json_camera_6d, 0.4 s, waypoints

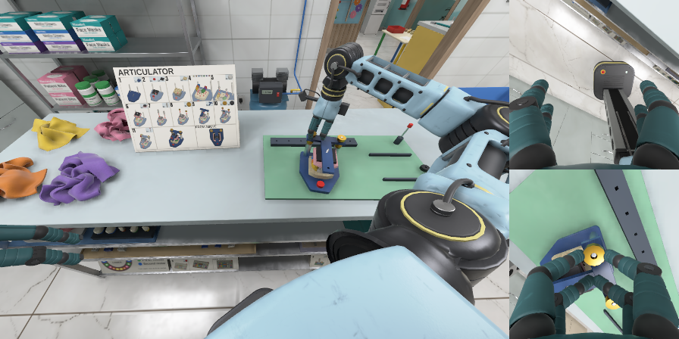R 211 -117 597, 0 64 77, 51 -66 55, 21, tips 19 -18 130, 19 19 131, -19 5 127, -19 -7 127. L -344 152 262, 0 65 76, 84 -42 35, 112, tips 19 66 131, 19 -66 131, -19 -66 131, -19 66 131. Base. Head -33 50. Camera 512, 0 -65 -76
{"right": {"position": [0.211, -0.117, 0.597], "rotation": [-0.857, -0.394, 0.332, 0.515, -0.657, 0.551], "gripper": 0.021, "thumb": [0.019, -0.018, 0.130], "index": [0.019, 0.019, 0.131], "middle": [-0.019, 0.005, 0.127], "ring": [-0.019, -0.007, 0.127]}, "left": {"position": [-0.344, 0.152, 0.262], "rotation": [-0.549, -0.637, 0.541, 0.836, -0.419, 0.354], "gripper": 0.112, "thumb": [0.019, 0.066, 0.131], "index": [0.019, -0.066, 0.131], "middle": [-0.019, -0.066, 0.131], "ring": [-0.019, 0.066, 0.131]}, "base": [0.000, 0.000, 0.000], "head": [-0.580, 0.868]}

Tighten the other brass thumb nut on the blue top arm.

{"right": {"position": [0.195, -0.110, 0.591], "rotation": [0.043, -0.762, 0.646, 0.999, 0.030, -0.031], "gripper": 0.006, "thumb": [0.019, -0.006, 0.126], "index": [0.019, -0.002, 0.123], "middle": [-0.019, 0.000, 0.123], "ring": [-0.019, 0.000, 0.123]}, "left": {"position": [-0.345, 0.152, 0.262], "rotation": [-0.549, -0.637, 0.541, 0.836, -0.420, 0.354], "gripper": 0.112, "thumb": [0.019, 0.066, 0.131], "index": [0.019, -0.066, 0.131], "middle": [-0.019, -0.066, 0.131], "ring": [-0.019, 0.066, 0.131]}, "base": [0.000, 0.000, 0.000], "head": [-0.580, 0.868]}
